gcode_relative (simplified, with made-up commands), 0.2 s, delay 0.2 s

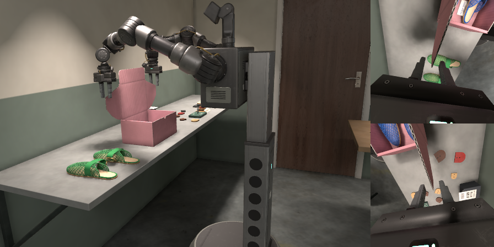R 655 -314 297, 0 -2 -100, 100 1 0, 35. L 652 201 296, 0 2 -100, -100 -1 0, 35. Base. Camera -358 1444 522, 40 -88 -24, -91 -40 -3

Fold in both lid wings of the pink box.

T1 G91 G1 X-0.1 Y0.0 Z-1.4
T2 G91 G1 X-0.6 Y-0.1 Z-1.6
